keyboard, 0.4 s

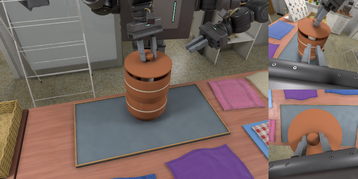R 49 397 614, 16 94 -29, -88 1 -47, 35. L 210 400 672, -87 37 -31, -34 0 94, 14. Base. Camera 1572, 0 67 74, 100 0 0

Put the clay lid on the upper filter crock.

R> f10 w1 k1 x9
